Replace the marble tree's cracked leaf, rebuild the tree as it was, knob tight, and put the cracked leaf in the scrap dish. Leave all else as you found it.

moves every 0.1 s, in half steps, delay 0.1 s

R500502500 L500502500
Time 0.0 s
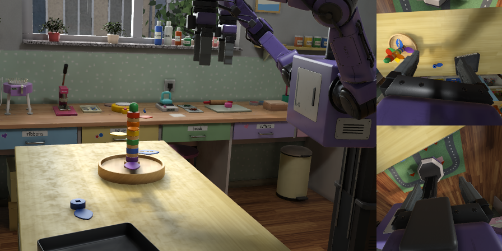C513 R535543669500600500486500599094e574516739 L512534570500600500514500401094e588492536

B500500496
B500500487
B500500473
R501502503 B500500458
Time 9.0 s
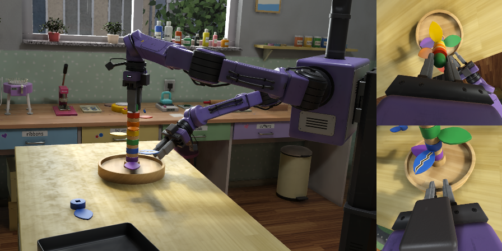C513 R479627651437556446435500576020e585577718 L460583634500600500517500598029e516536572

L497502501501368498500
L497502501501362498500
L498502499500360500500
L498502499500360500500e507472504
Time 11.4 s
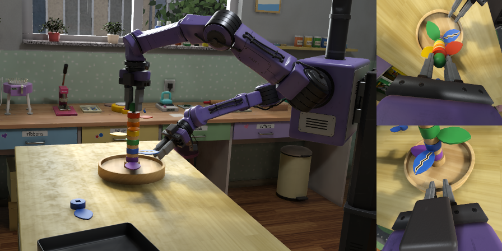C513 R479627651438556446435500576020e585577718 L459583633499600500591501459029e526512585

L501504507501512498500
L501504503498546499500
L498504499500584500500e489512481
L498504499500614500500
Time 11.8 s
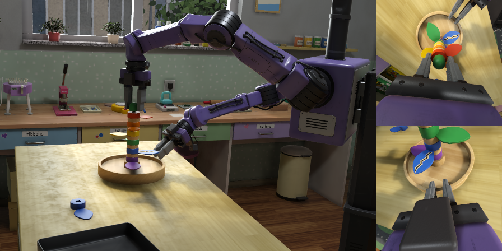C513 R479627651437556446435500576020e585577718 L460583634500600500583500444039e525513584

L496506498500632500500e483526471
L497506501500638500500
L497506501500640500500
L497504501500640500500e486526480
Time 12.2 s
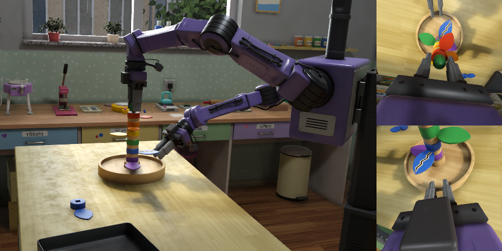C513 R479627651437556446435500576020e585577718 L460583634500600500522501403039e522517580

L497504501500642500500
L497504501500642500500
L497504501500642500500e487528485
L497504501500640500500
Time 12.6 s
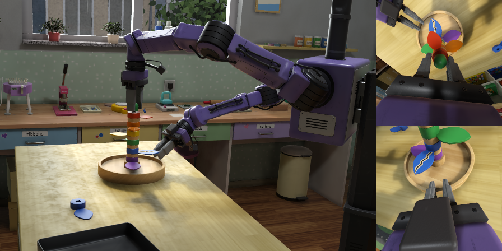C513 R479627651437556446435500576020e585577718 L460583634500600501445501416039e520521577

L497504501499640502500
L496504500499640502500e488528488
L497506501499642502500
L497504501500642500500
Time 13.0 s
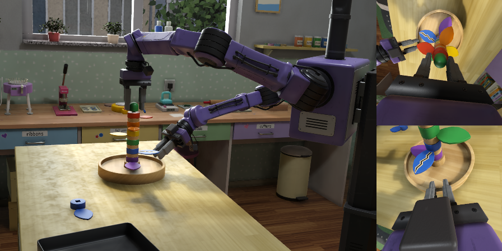C513 R479627651437556446435500576020e585577718 L460583634500600500402500480039e518526574

L497506501500642500500e491528491
L497504501500642500500
L496504498500642500500
L496504498500642500500e494526495
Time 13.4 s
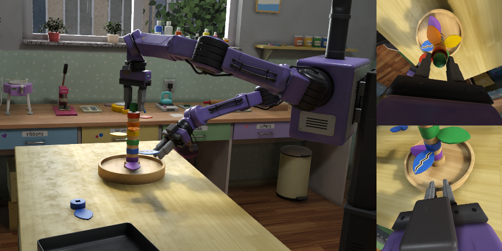C513 R479627651437556446435500576020e585577718 L460583634500600501418500557039e517531573

L497506501500640500500
L497506501499640502500
L497504501499640502500e496524496
L497504501499642502500
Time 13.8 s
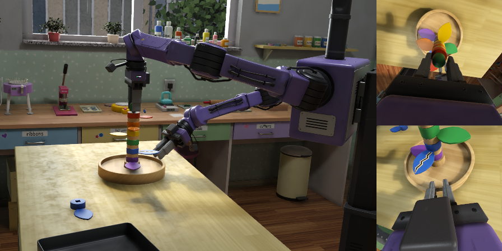C513 R479627651437556446435500576020e585577718 L460583634500600500483500599039e516535572

L497504501500642500500
L497504501500642500500e494530499
L497504501500642500500
L497504501500638500500
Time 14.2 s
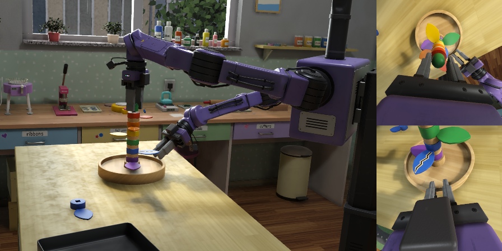C513 R479627651437556446435500576020e585577718 L460583634500600500559500581039e515539572

L497506501500620500500
L497506501500594500500
L497504501500558500500
hold
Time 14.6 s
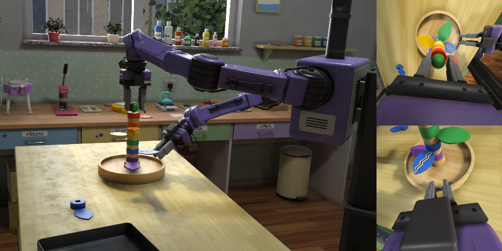C513 R479627651437556446435500576020e585577718 L460583634500600501594500534039e515542572

hold
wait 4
L496506500
L493508501
hold
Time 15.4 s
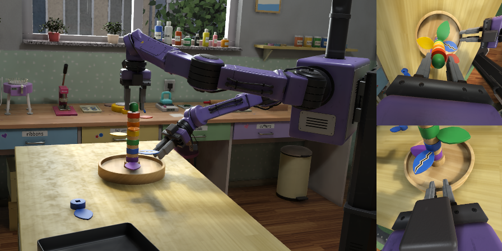C513 R479627651437556446435500576020e585577718 L460583634500600500595500530039e515542572

hold
hold
hold
L497504501500478500461
L497504501500452500500e498496504
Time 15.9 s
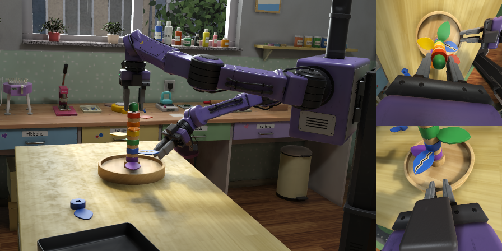C513 R479627651437556446435500576020e585577718 L459583634500600500595500531039e515542573

L497504501500416500500
L497504501500388500500
L499504502501370498500
L499504502501360498500e504474502
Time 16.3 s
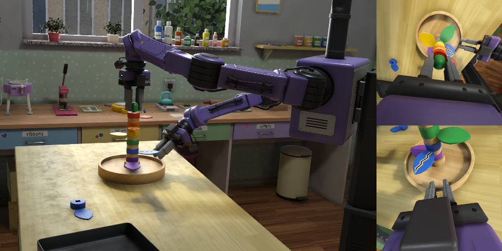C513 R478627651437556446435500576020e585577718 L459583634499600500571500570029e515539573

L499504502501358498500
L501504503501358498500
L501504503501358498500e506474501
L500504504501358498500
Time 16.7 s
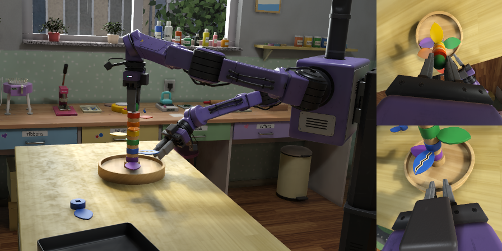C513 R478627651438556446435500576020e585577718 L459583634499600500499500600029e516535573

L500504504501358498500
L499504506501358498500e506476505
L499504506501358498500
L499504506501360498500
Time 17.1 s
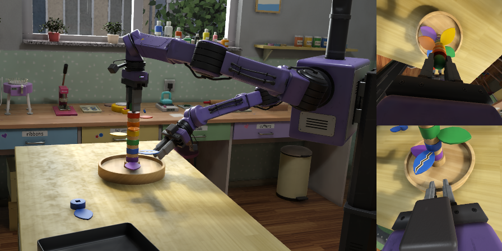C513 R479627650438556446435500576020e585577718 L459583633500600500428500569029e517531573

L498504508502360501500e508474506
L498504508502358501500e508474506
L498504508502358501500e507474508
L496504509502358501500e508472511
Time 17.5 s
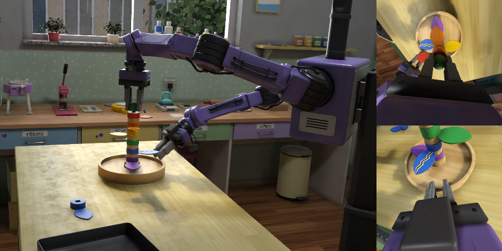C513 R479627650438556446435500576020e585577718 L460583633500600500400500497029e518527575

L496504509502358501500e510472512
L496504509502358501500e509472513
L494504508500358500500e513472515
L494504508500358500500e514470518
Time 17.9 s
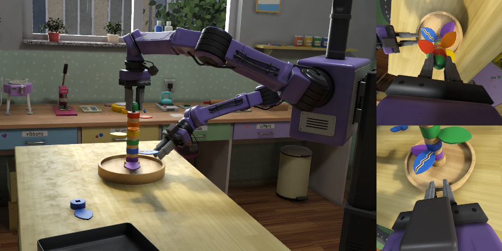C513 R479627650438556446435500576020e585577718 L460583633500600500433500426029e520523576

L495504506500358500500e513470520
L493504505500358500500e514470520
L493504505500358500500e514472520
L493504505500358500500e514474522
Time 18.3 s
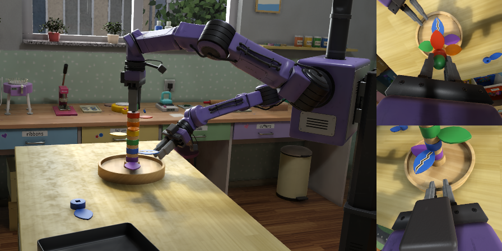C513 R479627651438556446435500576020e585577718 L460583634500600500506500400029e522518579

L494504504500358500500e514474525
L494504504500362500500
L494504504500380500500
L495504502500406500500
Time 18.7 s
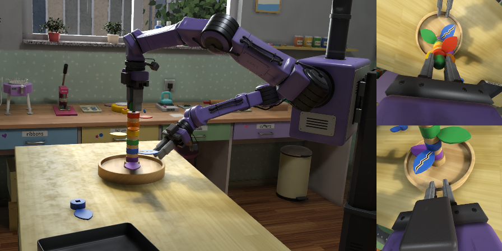C513 R479627651437556446435500576020e585577718 L460583634500600500575500434029e524514583

L495504502500442500500
L495504502500474500511
L496504500500512500500e496504494
L496504500500546500500
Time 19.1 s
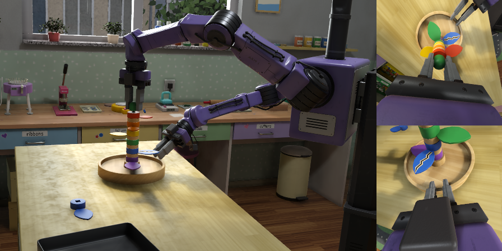C513 R479627651437556446435500576020e585577718 L459583634500600500593500462040e525513585

L498506499500584500500
L497506501500612500500
L497504501500632500500e485524477
L497504501500638500500
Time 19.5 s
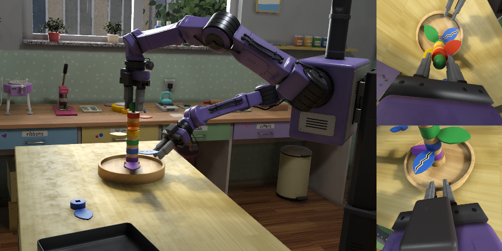C513 R479627651437556446435500576020e585577718 L459583634500600501566501425040e523515582

L497504501500642500500
L497504501500642500500e486526480
L497504501500642500500
L496504498499640502500
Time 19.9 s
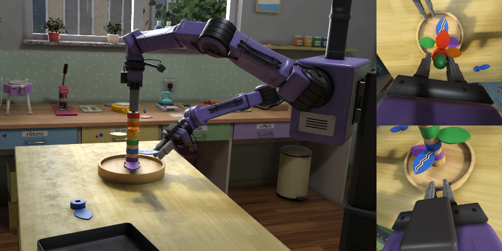C513 R479627651438556446435500576020e585577718 L460583634500600501492501400040e521520578

L498506499499640502500e486528482
L497504501500640500500
L497506501498642499500
L496504500500642500500
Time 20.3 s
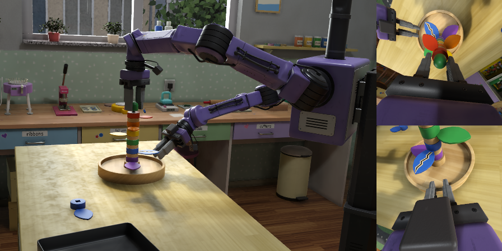C513 R479627651437556446435500576020e585577718 L460583634500600500423500436040e519524576

L497504501500642500500e490528488
L497504501500642500500
L497504501500642500500
L497504501500642500500
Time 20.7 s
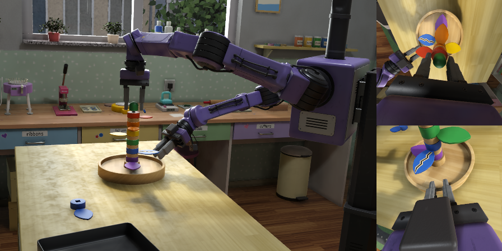C513 R479627651437556446435500576020e585577718 L459583634500600500401500511040e518529574

L497506501500640500500e495526493
L497504501500640500500
L497506501500640500500
L497504501500642500500e493530496
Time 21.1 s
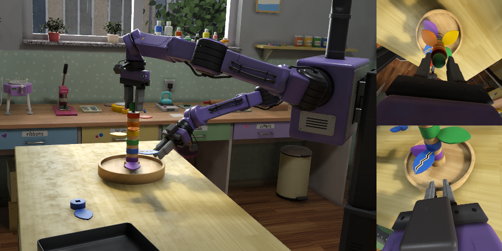C513 R479627651437556446435500576020e585577718 L459583634500600500438500578040e516533573

L497504501500642500500
L498504499500642500500
L496504498500642500500
L496506500500642500500
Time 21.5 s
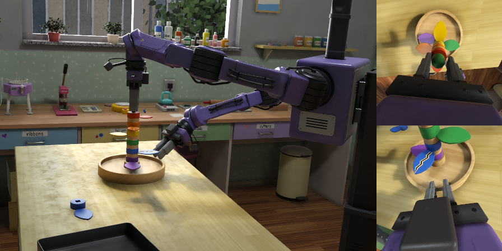C513 R479627651437556446435500576020e585577718 L459583634500600500513500599040e516537573

L497504501500642500500e496528500
L497506501500638500500
L497504501502618501500
L496506500500594500500
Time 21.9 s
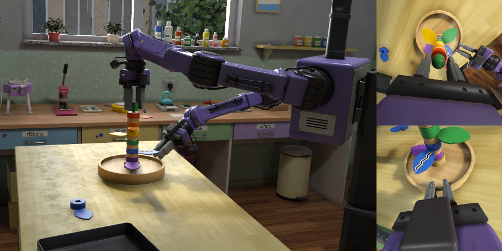C513 R479627651437556446435500576020e585577718 L459583634500600500580500560040e515541573

L497504501500558500500
hold
hold
hold
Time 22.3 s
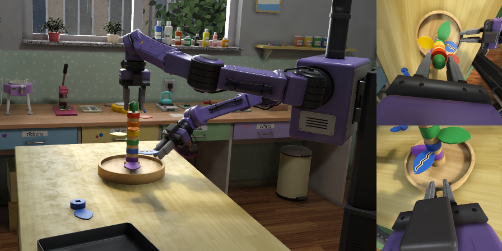C513 R479627651437556446435500576020e585577718 L459583634500600500595500530040e515542573

hold
L497504501500478500460
L497504501500452500500
L499504502501414498500e503486499
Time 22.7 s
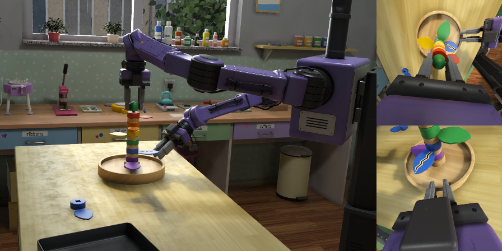C513 R478627651437556446435500576020e585577718 L459583634500600500594500535029e515542573

L499504502500386500500
L499504502500368500500
L499504502500360500500e504476500
L499504502501358498500
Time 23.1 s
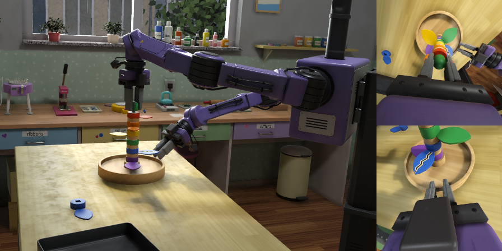C513 R478627651437556446435500576020e585577718 L459583634500600500556500583029e515538573

L501504503500358500500
L501504503500358500500e504476502
L500504504500358500500
L500504504501358498500
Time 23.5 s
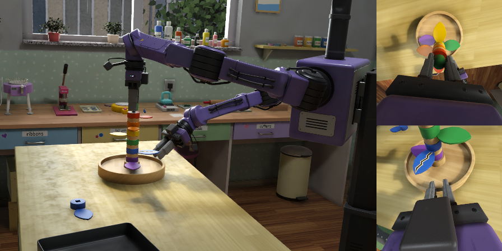C513 R478627651438556446435500576020e585577718 L459583634500600500480500598029e516534573

L500504504500358500500
L500504504500358500500e507474504
L499504506500356500500
L499504506502356501500
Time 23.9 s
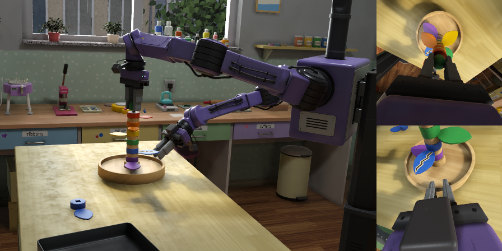C513 R479627651438556446435500576020e585577718 L459583634500600500416500554029e517530574

L499504506502356501500
L499504506500358500500e509474509
L496504507500358500500
L496504507500358500500
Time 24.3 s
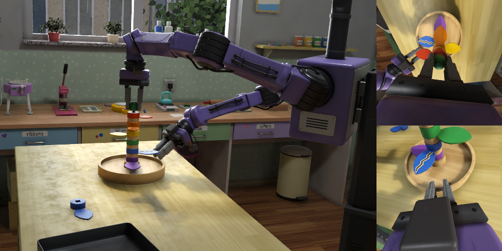C513 R479627650438556446435500576020e585577718 L459583633500600500403500477029e519526575

L496504507500356500500e512472512
L496504507500356500500e512472512
L495504506500356500500e513472513
L495504506500358500500e514472518
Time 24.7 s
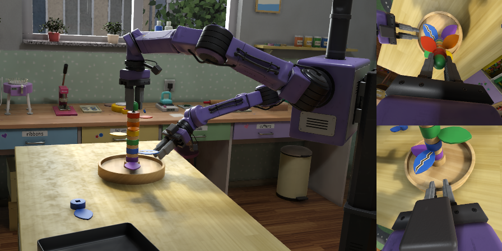C513 R479627651438556446435500576020e585577718 L460583634500600500449500414029e520521577

L495504506500358500500e513474520
L496504504500358500500
L494504504500356500500
L494504504500356500500
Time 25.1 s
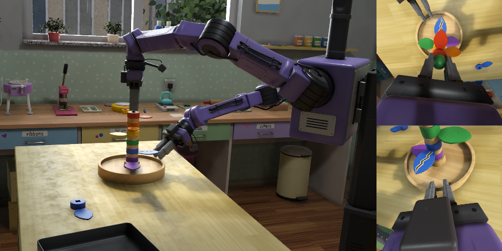C513 R479627651438556446435500576020e585577718 L460583634500600500525500403029e522517580

L494504504500360500500e514476525
L494504504500380500500
L495504502500404500500
L495504502500440500500
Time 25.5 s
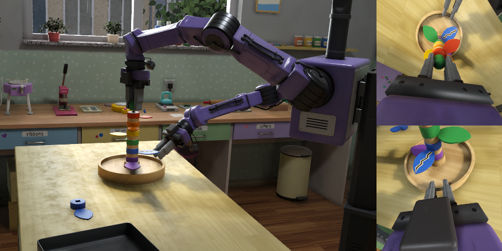C513 R479627651437556446435500576020e585577718 L460583634500600500584500446029e525514584

L496504503500474500510
L496504503500512500500
L497506501500546500500
L498506499500582500500e489514481
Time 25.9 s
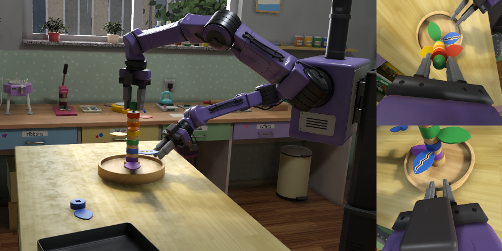C513 R479627651437556446435500576020e585577718 L459582635500600500591500458039e525513585

L498506499500612500500
L496504500500632500500
L496504500500638500500e485526477
L496504500500640500500
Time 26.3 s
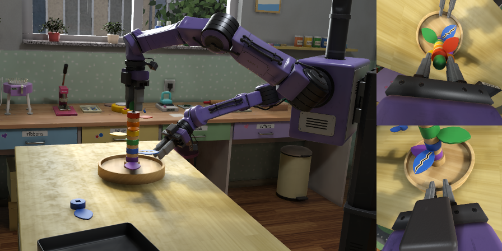C513 R479627651437556446435500576020e585577718 L459583634500600500550500413039e523516581

L497504501500640500500
L497504501500642500500e487526480
L497504501500642500500
L497504501500642500500
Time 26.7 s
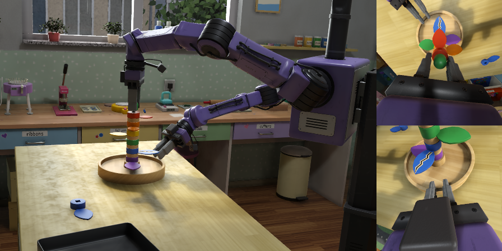C513 R479627651437556446435500576020e585577718 L459582634500600501473500404039e520521577

L497504501500642500500e489528486
L497506501500642500500
L498504499499642502500
L498504499499640502500e490526488
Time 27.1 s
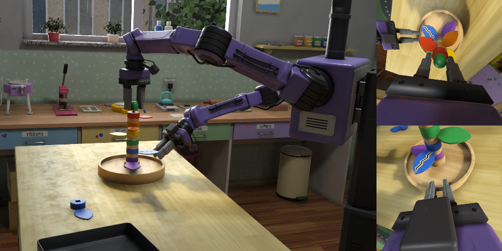C513 R479627651437556446435500576020e585577718 L459583634500600501412500453039e519525575

L497504501500640500500
L497504501500640500500
L496506500500642500500e492528494
L497506501499642502500
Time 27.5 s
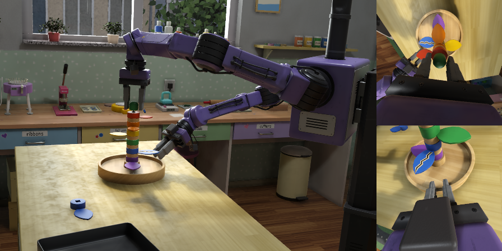C513 R479627651437556446435500576020e585577718 L459582634500600501404500530039e517530574

L497504501500642500500
L497504501500642500500e492528498
L497504501500642500500
L497506501499642502500
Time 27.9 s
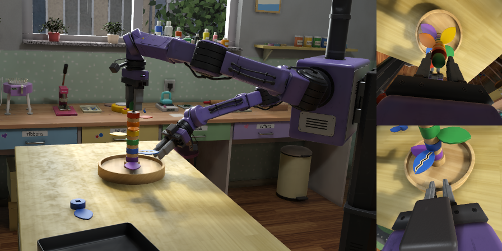C513 R479627651437556446435500576020e585577718 L459582634500600500455500589039e516534573

L496504500499640502500
L498504499500640500500e496522498
L497504501500640500500
L497506501500642500500e496528498
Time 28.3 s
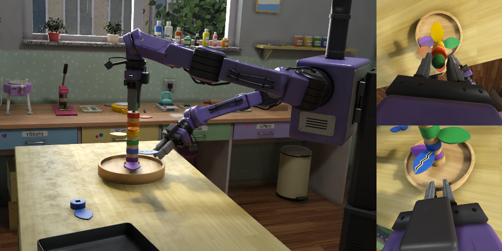C513 R479627651437556446435500576020e585577718 L459582634500600500533500595039e515538573

L497506501500638500500
L496504500500620500500
L497504501500594500500
L497504501500558500500
